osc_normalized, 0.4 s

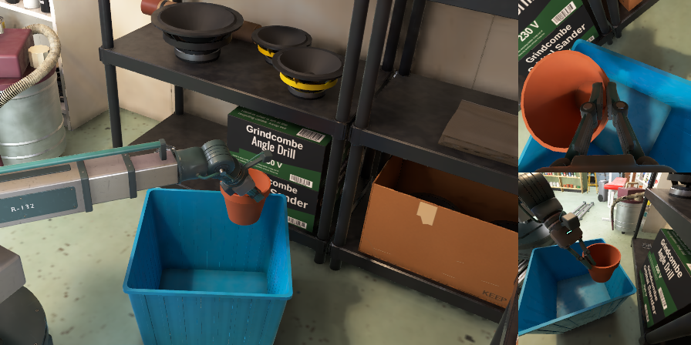R 678 -425 309, 61 -19 -77, -52 -83 -20, 4. Base. Camera -434 -997 1264, 73 37 -58, 49 -87 6

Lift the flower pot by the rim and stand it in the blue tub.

[-0.139, -0.024, -0.585, 0.004, 0.001, -0.073, 1.00, 0.000, 0.000, 0.000]
